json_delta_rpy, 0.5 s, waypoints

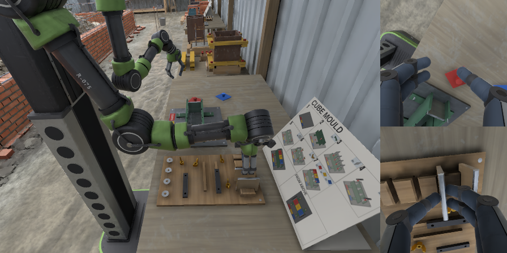R 553 -167 930, 1 -11 -99, 0 -99 11, 7, tips 0 -13 145, 12 11 147, -12 11 146. L 254 528 1013, 0 0 -100, 87 50 0, 39, tips 0 29 145, 12 -27 147, -12 -28 147. Base. Camera 390 -656 1500, -5 80 -60, 100 2 -6

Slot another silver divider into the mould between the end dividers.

{"right": {"position": {"x": 0.0, "y": -0.6, "z": 26.2}, "grip": 0.00, "thumb": {"thumb_x": 0.0, "thumb_y": 26.5, "thumb_z": -15.1}, "index": {"index_x": 0.0, "index_y": -21.6, "index_z": -10.7}, "middle": {"middle_x": 0.0, "middle_y": -20.7, "middle_z": -9.8}}, "left": {"position": {"x": -0.1, "y": -0.1, "z": 0.0}, "thumb": {"thumb_x": 0.0, "thumb_y": 0.6, "thumb_z": -0.1}, "index": {"index_x": 0.0, "index_y": 0.1, "index_z": 0.0}, "middle": {"middle_x": 0.0, "middle_y": 0.1, "middle_z": 0.2}}, "base": {"forward": 0.0, "left": -0.1, "turn_left": 0.0}}
